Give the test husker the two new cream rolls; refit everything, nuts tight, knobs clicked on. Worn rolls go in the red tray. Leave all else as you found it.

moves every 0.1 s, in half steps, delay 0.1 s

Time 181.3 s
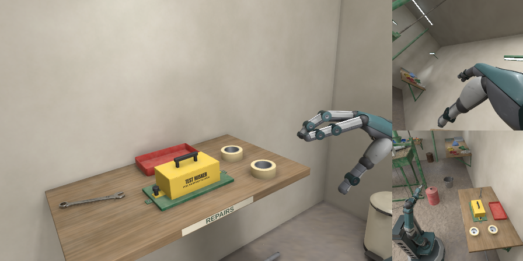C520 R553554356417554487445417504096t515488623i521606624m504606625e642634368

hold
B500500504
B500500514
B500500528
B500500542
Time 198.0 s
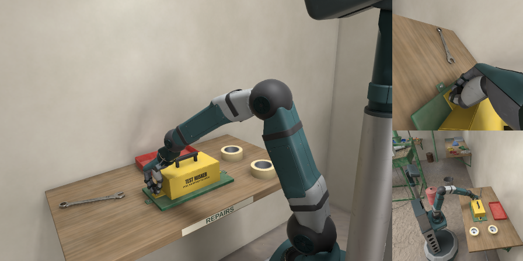C520 R458634479500600500421500562008t515534624i521557625m504556625e545542414

R500488500
R502480500i499490496m501494497
R502478500
R500484500
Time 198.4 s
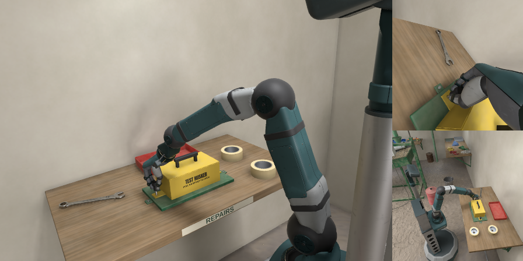C520 R458630479500600500421500562006t515535623i521557625m504556625e546542414

R500492500
hold
hold
hold
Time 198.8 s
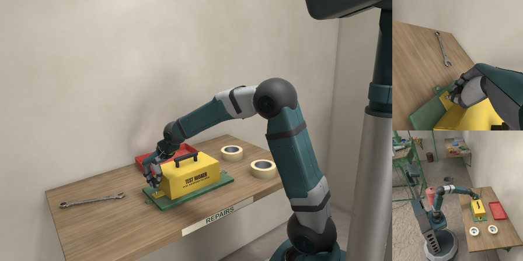C520 R458628479500600500421500562007t516535623i521557625m504556625e546542413

R499502480500496500500
R497504454500492500500
R496508430500488500500
R496514418500486500500
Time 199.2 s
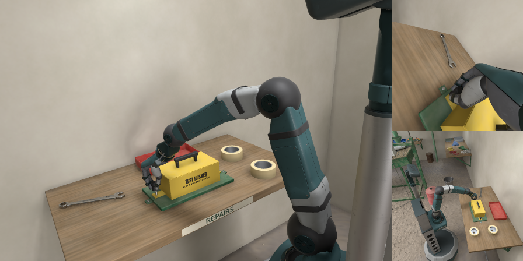C520 R457629472500600500419500559007t516535623i521557625m504556625e548541411

R494524420500486500500
R494534432498488500500
R496540456498492500500
R497540476
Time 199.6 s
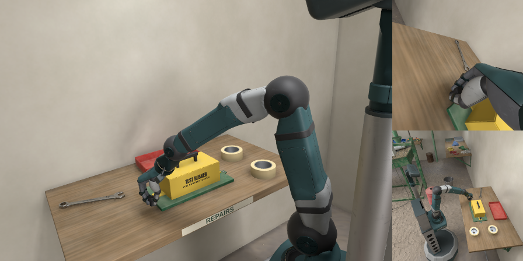C520 R457635457500600500414500551007t516535623i521557625m504556625e551540407

R498532488
R499520496
R500508498
hold
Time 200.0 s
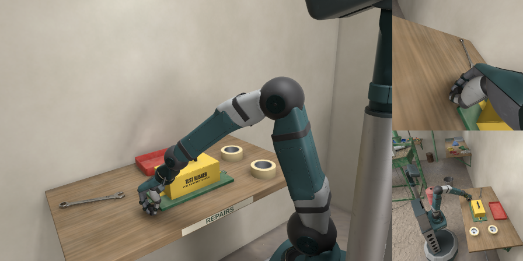C520 R457641455500600500413500550006t516535623i521557625m504556625e548540408

hold
R500502500t501511497i499491497m500495498
R500504500t500504499i500497499m500498499
R500502500t500499500i500501500m500501500
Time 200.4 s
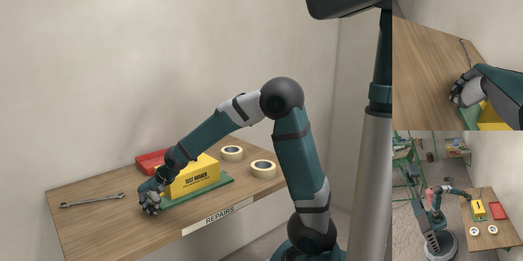C520 R457641455500600500413500550007t516535623i521557625m504556625e548540408

Rt500497500i500503500m500503500
Rt500496500i500505500m500505500
R500498500t500487500i500515500m501514499
R500488500t500490500i500513500m500514500
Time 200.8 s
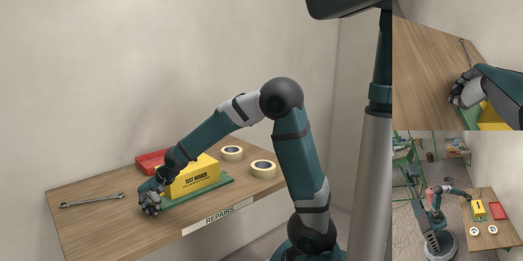C520 R457641455500600500413500550016t516530624i521562625m504561625e548540408

R500476500i500508500
R500456500
R503438504
R514424516500504500500t500500501
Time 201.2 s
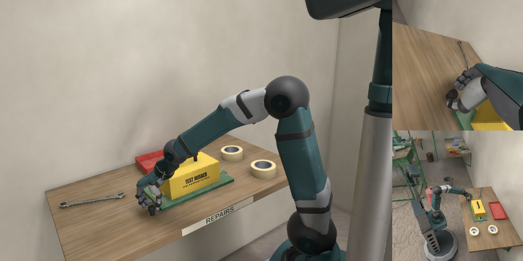C520 R457634455500600500413500550036t515521624i521572625m504573625e551540406

R529418530500508498500
R545420546500514498500m500499500
R557426556498518498500
R564436565497522496500
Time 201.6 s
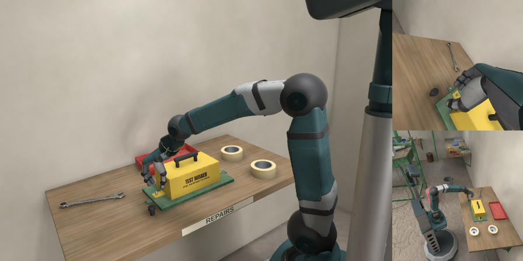C520 R464617462501600499417501556036t515522625i521572625m504572625e558538402

R569446573497524496500
R574456578497524496500
R579464581497526496500
R581474583497526496500
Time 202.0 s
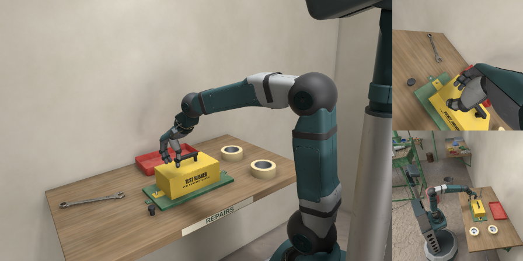C520 R478606477502600497429504570035t515522625i521572625m504572625e563538401

R583482585497526496500
R584492587497526496500
R586502586497526496500
R583518585498526498500
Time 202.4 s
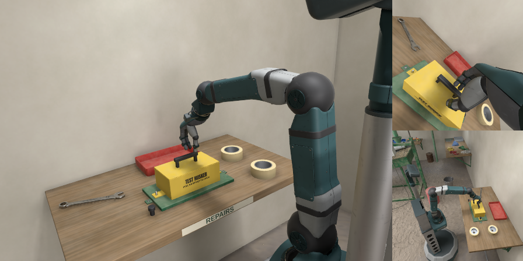C520 R494602494503600494444507583035t515522625i521572625m504572625e562538403

R581534581498524498500
R574554574498520498500
R564572563500516498500
R549590545500512498500
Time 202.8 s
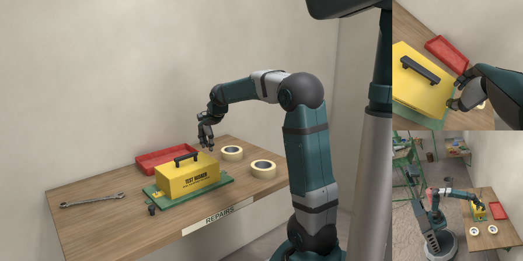C520 R509610510503600491459510590035t515522625i521572625m504572625e560539410

R533600530500508498500
R518592515
R509576507
R504552501
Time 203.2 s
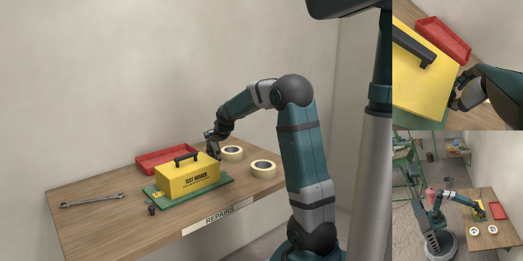C520 R515630516504599490463510592035t515522625i521572625m504572625e558541419

R502534500
R500516500
hold
hold
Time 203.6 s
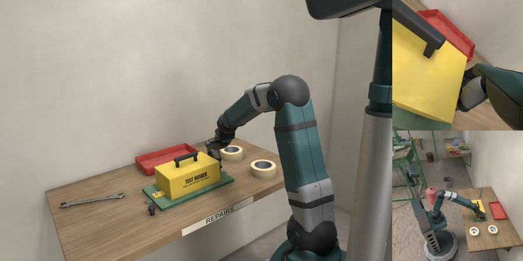C520 R515636516504599491463510592035t515522625i521572625m504572625e557542422

hold
Rt500505500i500496500m500495500
hold
Rt500505500i500496500m500495500
Rt500505500i500496500m500495500
Rt500505500i500496500m500495500
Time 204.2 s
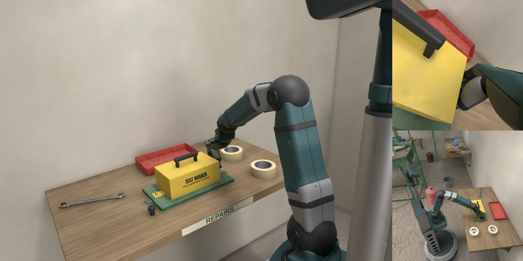C520 R515636516504599491463510592026t516526625i521569625m504567625e557542422

Rt499505500i500496500m500495500
Rt499504500i500496500m500495500
Rt500505500i500496500m500495500
Rt500500499i500496500m500495500
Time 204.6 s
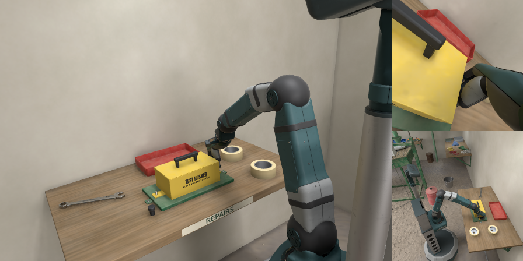C520 R515636516504599491463510592016t515531625i521564625m504561625e557542422

Ri500496500m501500500
Ri500496500
Ri500496500m500501499
Rt500503499i500499499m500498499
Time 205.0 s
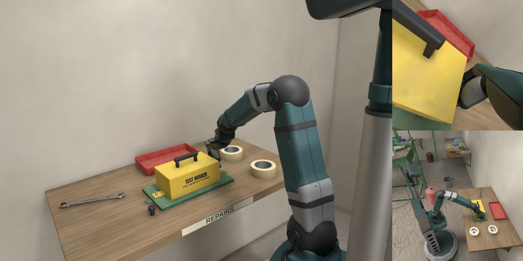C520 R515636516504599491463510592014t515531624i521559625m504560626e557542422

Rt501510498i499495498m500495499
Rt501511498i499494498m500495499
Rt501512497i499493498m500495498
R500496500t501512496i500492497
R500494500
R500490500t501512496
R500486500t500514495i499491496m500495497
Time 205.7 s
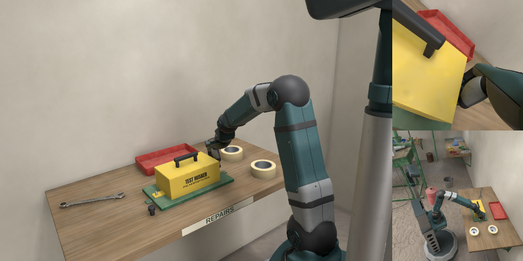C520 R515636516504599491463510592010t516533624i521558625m504558625e557542422

R500482500t501516495i499489496m501494498
R502490498t500509497i499493497m501495498
R500490498i499492497
R500484498t501510497i499490497m500493497
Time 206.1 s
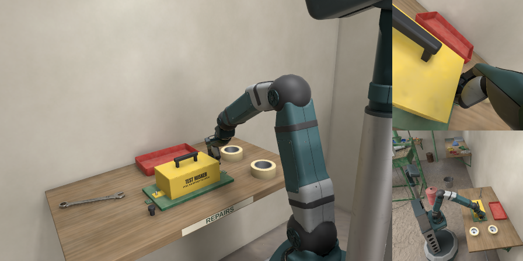C520 R515633516504600491463510592007t515536623i522558625m504558625e557541421

R500480500t501509498i499492498m500494498
R500480500t501508498i499493498m500495498
R500484500t501509497m500496498
R500492500
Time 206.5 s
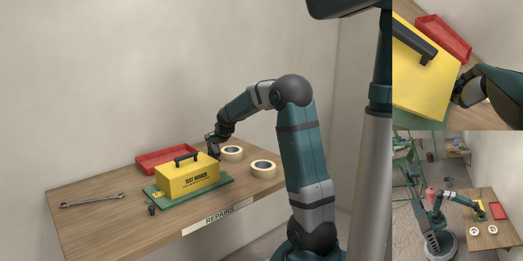C520 R515629516504600491463510592007t515535623i521557625m504557625e558541419

R500498500
hold
hold
R518502501502504502500
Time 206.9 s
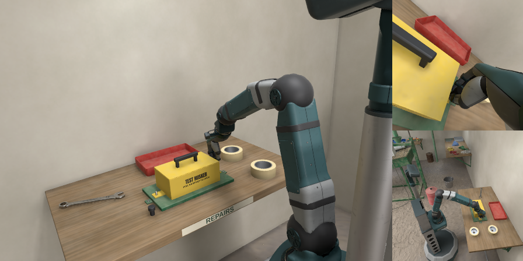C520 R515628516504599491463510592007t515535623i521557625m504557625e558541419

R538506500504508501500
R557512500507512503500
R567520500510514503500
R561530501510514503500
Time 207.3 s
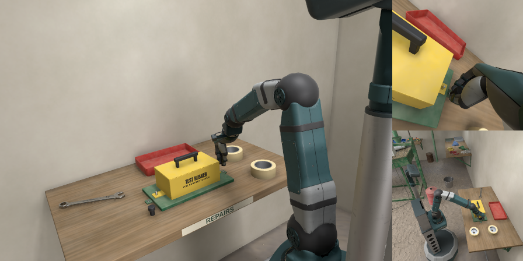C520 R524630516502600494469506595007t515535623i521557625m504557625e560540417

R549534501508510503500
R531536502506506501500
R516534502
R506526501
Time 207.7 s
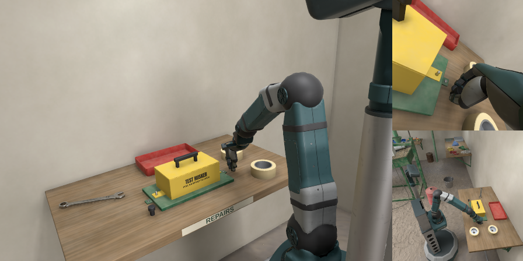C520 R532637516500600500475500597007t515535623i521557625m504557625e562540416

R502516500m501497499
hold
hold
hold
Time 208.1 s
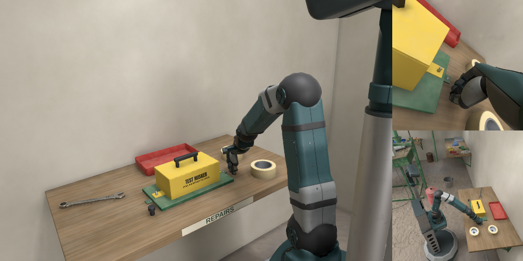C520 R532641516500600500476500597007t515535623i521557625m504557625e561540418

R500502502t501505499i500496499m500498499
Rt500501500i500499500m500499500
Rt500498500i500502500m500502500
Rt500496500i500504500m500505500
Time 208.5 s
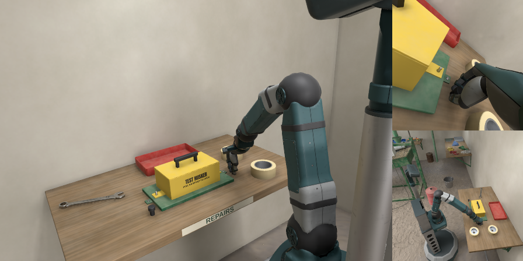C520 R532641517500600500476500597009t515533624i521557625m504558625e561540418

R500500500t500489500i500513500m500513500
R500498500t500487501i500514500m500514500
R500488500t500493501i500510500m500509500
R500478500
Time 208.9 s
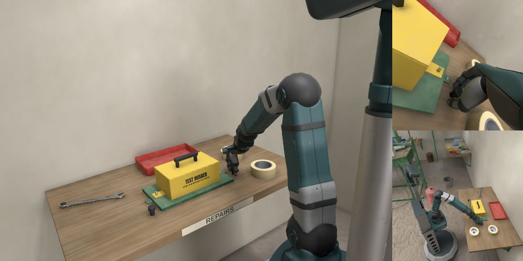C520 R533640517500600500476500597033t515522624i521570625m504571625e561540418

R500460498
R498444498
R485430494500498500500
R468424487498494500500t500499500
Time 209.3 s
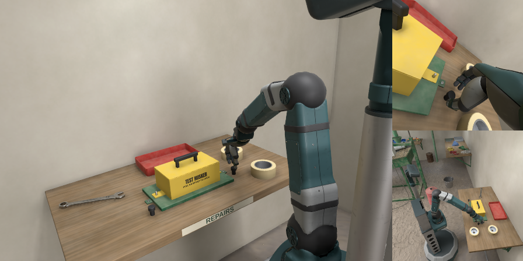C520 R532631516500600500475500597036t515522625i521573625m504572625e562539413

R446424480498490502500
R431428474500486502500
R420434467500484502500
R412442464498482502500
